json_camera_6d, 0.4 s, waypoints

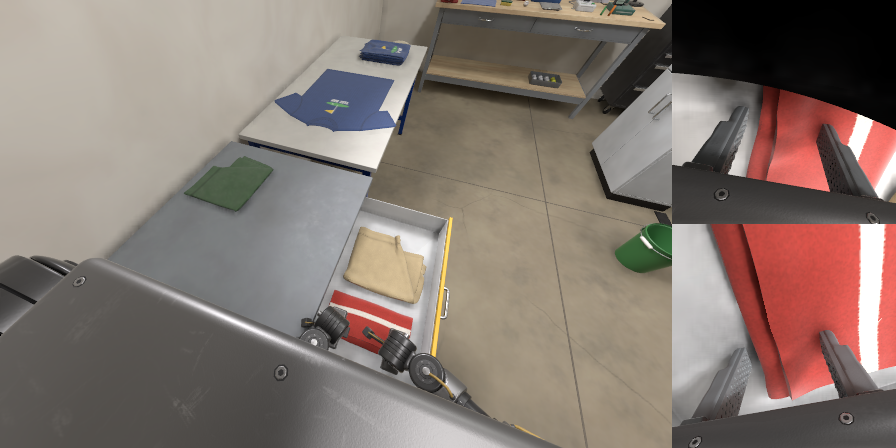R 178 413 779, 12 47 88, 35 -85 40, 62. L 2 360 818, 6 45 89, 35 -85 40, 62. Base. Head 20 54. Camera 1554, 0 -58 -81
{"right": {"position": [0.178, 0.413, 0.779], "rotation": [-0.930, -0.254, 0.264, 0.346, -0.848, 0.402], "gripper": 0.062}, "left": {"position": [0.002, 0.360, 0.818], "rotation": [-0.935, -0.288, 0.208, 0.350, -0.847, 0.399], "gripper": 0.062}, "base": [0.000, 0.000, 0.000], "head": [0.350, 0.948]}

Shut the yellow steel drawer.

{"right": {"position": [0.176, 0.417, 0.776], "rotation": [-0.931, -0.252, 0.264, 0.347, -0.835, 0.427], "gripper": 0.062}, "left": {"position": [0.000, 0.363, 0.815], "rotation": [-0.935, -0.288, 0.209, 0.352, -0.835, 0.423], "gripper": 0.062}, "base": [0.000, 0.000, -0.001], "head": [0.347, 0.948]}
